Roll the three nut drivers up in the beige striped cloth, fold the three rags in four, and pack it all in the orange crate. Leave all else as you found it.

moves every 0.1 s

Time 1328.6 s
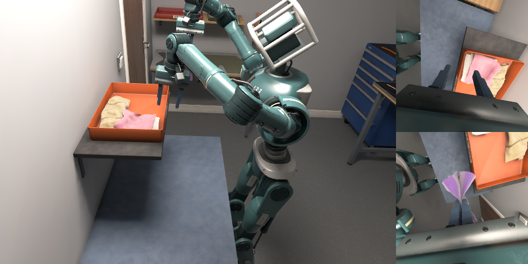C535 R498605542493600500400493499003e541578600 L486626465485599499401485499053e538593408

R487497491500500499500e494497485 L517501489501500500503
R486499491 L516502489
R486499491 L515503489500500499503
R486498491500500500500 L516503489
R486499491500500499500 L517502488500500500503
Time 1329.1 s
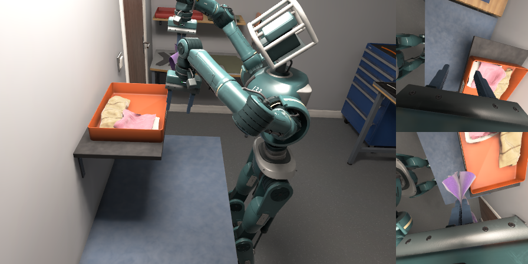C535 R490604537495600500400495499003e536577591 L495627459486599500401486499059e544595400

R486500492 L516502487
R486500492 L515503487
R486500492500500499500 L515503488
R486500492 L515503488500500499505
R486500492 L515503487
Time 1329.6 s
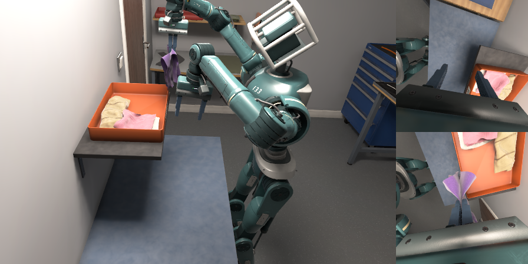C535 R482603532497600500400497499003e532578582 L504629451486599500401486499067e551600393

R486500492500500499500 L515503487500500500503
R485500492 L515504488
R485501492 L514504488
R485501493500500500500 L508502492
R485501494500500499500
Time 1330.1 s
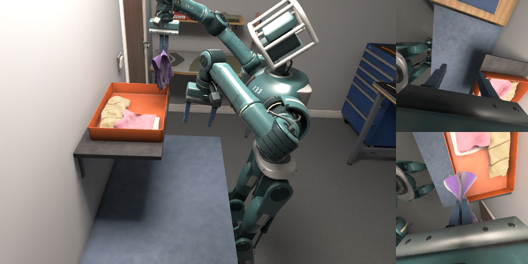C535 R474604528498600500400498499003e527581571 L511630445485599500401485499070e558604387

R485501494
R485502494500500499500e497506470
R488504496500500499500e499504474 Le502497501
R491506498500500499500e499504481 L501500500
R494509500500500497500e499505484
